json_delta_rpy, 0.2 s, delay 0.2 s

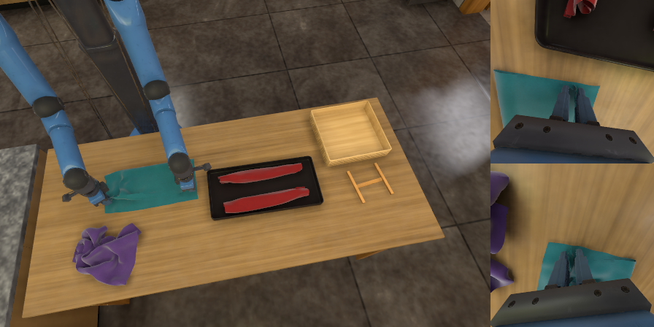R 553 -56 23, 0 0 -100, -91 -41 0, 16. L 562 297 22, 0 0 -100, 100 -3 0, 16. Base. Camera 1034 459 1121, -44 6 -90, 19 98 -2

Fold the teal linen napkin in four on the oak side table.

{"right": {"position": {"x": 2.4, "y": 0.7, "z": -0.3}, "rotation": {"roll": 0.0, "pitch": 0.0, "yaw": -1.1}}, "left": {"position": {"x": 1.2, "y": -0.1, "z": -0.4}}}
